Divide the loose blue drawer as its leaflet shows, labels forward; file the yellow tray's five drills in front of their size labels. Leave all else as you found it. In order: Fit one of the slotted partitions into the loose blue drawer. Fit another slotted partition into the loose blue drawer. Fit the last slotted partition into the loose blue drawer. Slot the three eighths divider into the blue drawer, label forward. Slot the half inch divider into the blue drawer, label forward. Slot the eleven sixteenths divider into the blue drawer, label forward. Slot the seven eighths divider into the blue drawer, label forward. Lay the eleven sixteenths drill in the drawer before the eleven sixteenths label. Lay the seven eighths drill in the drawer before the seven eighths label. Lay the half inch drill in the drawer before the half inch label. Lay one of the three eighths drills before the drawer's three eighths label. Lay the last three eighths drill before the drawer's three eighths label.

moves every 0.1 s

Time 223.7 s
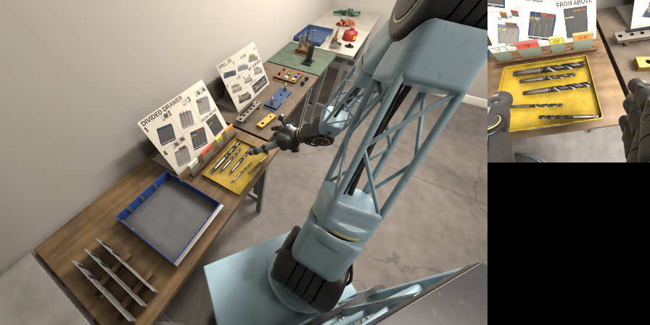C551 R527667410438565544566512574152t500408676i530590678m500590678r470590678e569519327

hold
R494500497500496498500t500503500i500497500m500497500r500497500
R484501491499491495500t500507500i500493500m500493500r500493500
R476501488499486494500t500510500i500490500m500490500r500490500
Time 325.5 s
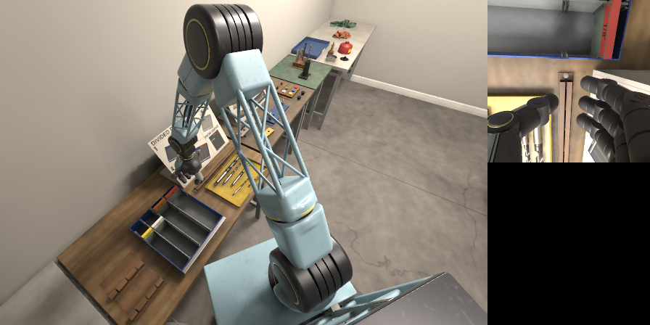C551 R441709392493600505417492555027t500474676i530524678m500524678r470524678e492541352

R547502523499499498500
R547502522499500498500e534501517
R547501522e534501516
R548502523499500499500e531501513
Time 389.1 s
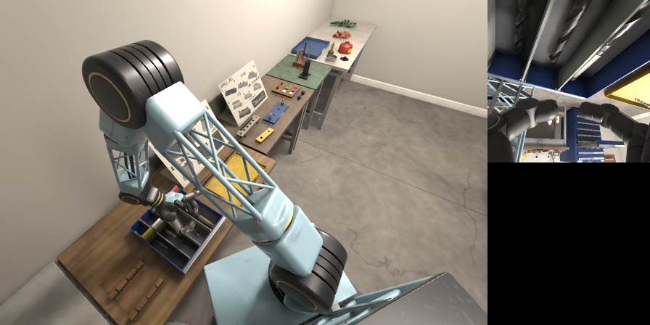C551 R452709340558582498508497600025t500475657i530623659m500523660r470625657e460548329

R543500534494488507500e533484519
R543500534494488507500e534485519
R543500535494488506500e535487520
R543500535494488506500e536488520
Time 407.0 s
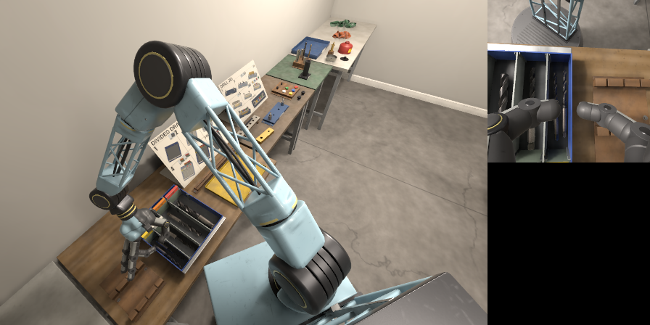C551 R420703309534589469443493418020t500477658i530624658m500521660r470625657e468555348

R502476499510500515500
R502478499510500515500
R502478498510500516500
R502478498510500516500
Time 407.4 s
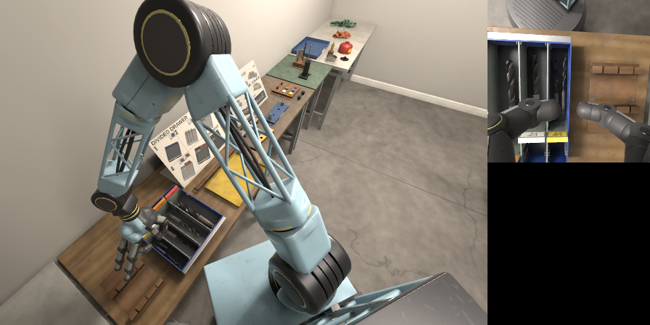C551 R420694308511598483444492417020t500477658i530624657m500521660r470625657e480536335

R502477499510500515500
R502478499510500515500
R502482499508500513500
R502486499507500510500
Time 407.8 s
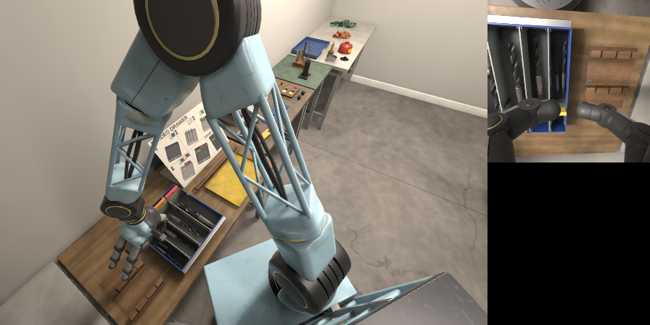C551 R420686309492600495446492416020t500477658i530624657m500521660r470625657e491522320

R500492500504500506500
R500497499
hold
hold
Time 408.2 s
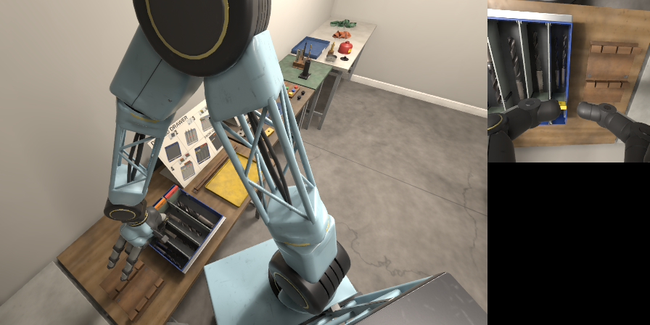C551 R420684308487599498446492416020t500477658i530624657m500521660r470625657e493519314

hold
hold
hold
hold
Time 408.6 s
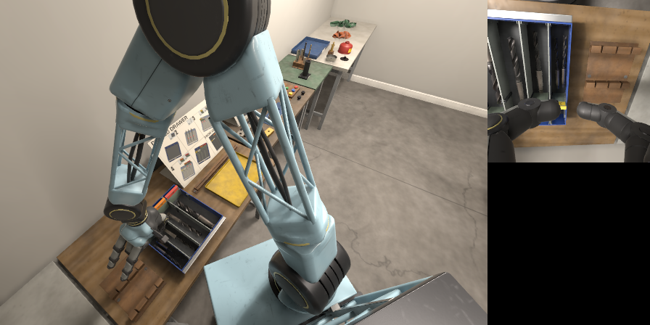C551 R420684308487599498446492416020t500477658i530624657m500521660r470625657e493519315

hold
hold
hold
hold
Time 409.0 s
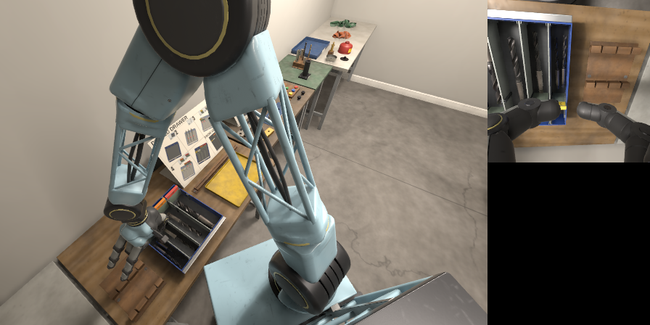C551 R420684308487599498446492416020t500477658i530624657m500521660r470625657e493519315

done
